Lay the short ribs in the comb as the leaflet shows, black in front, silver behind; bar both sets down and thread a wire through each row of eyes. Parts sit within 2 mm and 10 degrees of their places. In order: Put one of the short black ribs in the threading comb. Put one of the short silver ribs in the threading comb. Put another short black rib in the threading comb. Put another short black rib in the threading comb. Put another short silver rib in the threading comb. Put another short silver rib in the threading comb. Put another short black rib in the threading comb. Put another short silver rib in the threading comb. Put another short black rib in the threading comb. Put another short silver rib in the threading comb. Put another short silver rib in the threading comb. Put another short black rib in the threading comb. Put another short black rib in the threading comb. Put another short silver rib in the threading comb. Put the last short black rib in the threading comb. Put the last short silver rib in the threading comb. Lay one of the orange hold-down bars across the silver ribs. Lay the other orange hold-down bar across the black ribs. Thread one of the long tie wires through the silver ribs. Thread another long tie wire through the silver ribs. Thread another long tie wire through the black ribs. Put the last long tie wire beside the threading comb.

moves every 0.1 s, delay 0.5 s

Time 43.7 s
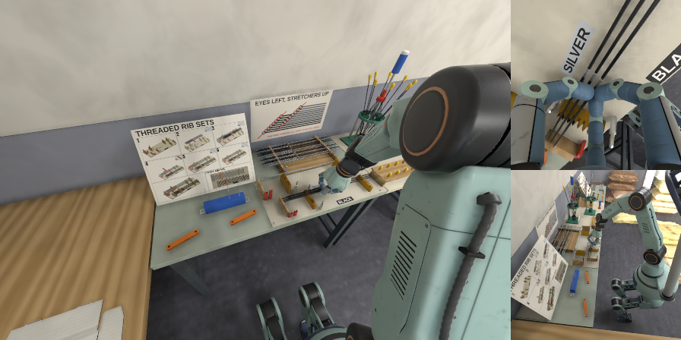C545 R570639358486597518528521406001t500489631i506503632m493504633e554521287 E482545

Rt500499500
R501494497
R502484492
R500474498501500500500
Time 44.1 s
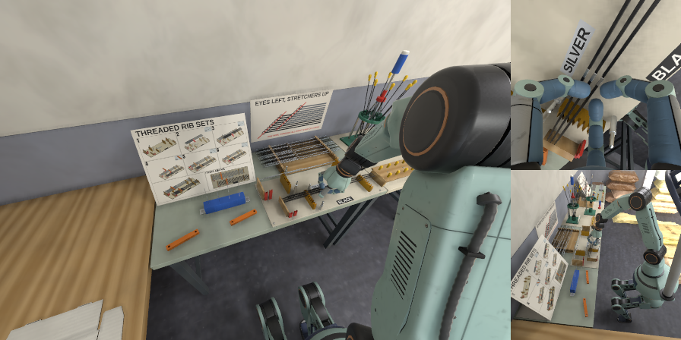C545 R570639358486597518528521406016t500484632i514508633m486508632e554521287 E482545

R495469514
R489476531501500499500
R485493543502500499500
R483505549503500499500
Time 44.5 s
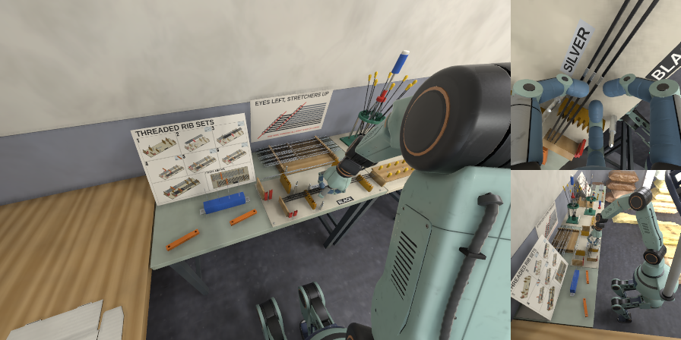C545 R570638358486597518528521406020t500482633i516509633m485509633e554521286 E482545

R482509551503500499500
R481509551504500499500
R481509550504500499500
R481509550504500499500
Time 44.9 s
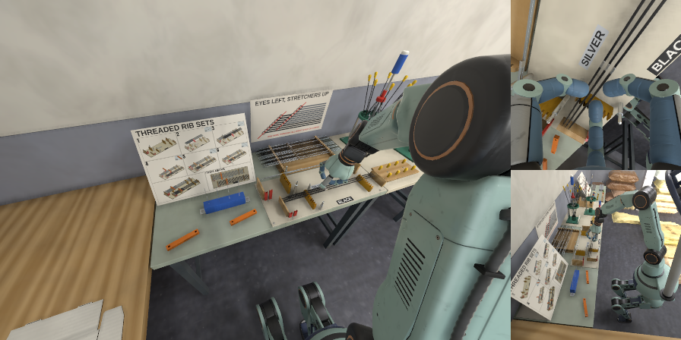C545 R568627363487597520528522407020t500482632i516509633m485509633e552519283 E482545

R481509550504500499500
R484513543504500499500
R489520530503500499500
R494522516
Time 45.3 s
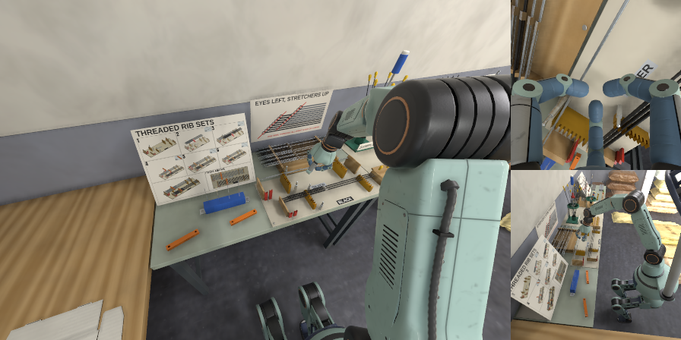C545 R561630384489597523529525408020t500482633i516509633m485509633e552528296 E482545

R498518506502500500500
R500512501
hold
hold
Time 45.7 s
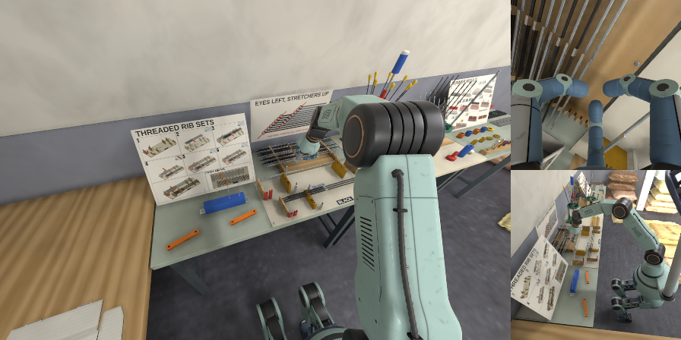C545 R554634405491596527529528409020t500482633i516509633m485509633e551540309 E482545

hold
Rt500504501i495498500m504498500
hold
Ri495497500m504498500
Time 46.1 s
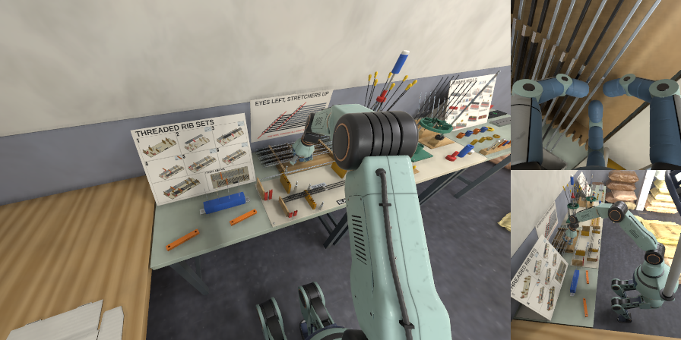C545 R552641409491595529529530409019t500482632i516509633m485509633e551545313 E482545

Rt500503501i495497500m504497500
Rt500503501i495497500m504497500
Rt500503501i495497500m504497500
Rt500498501i495497500m505497500
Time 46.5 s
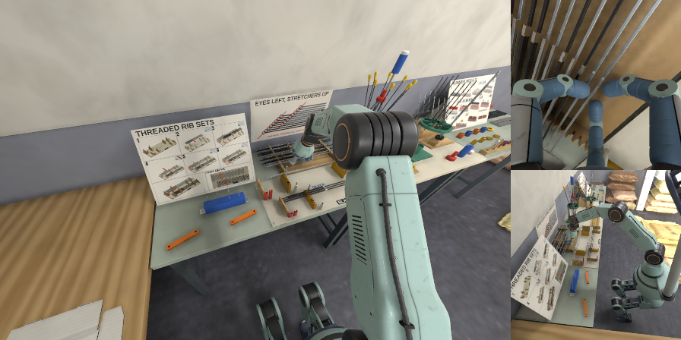C545 R552641409491595529529531409016t500484632i514508633m486508633e551545313 E482545

Ri496496499m505497499
Rt500501500i498498498m501499498
Rt500503499i496497496m503498496
Rt500504499i495496495m504497496
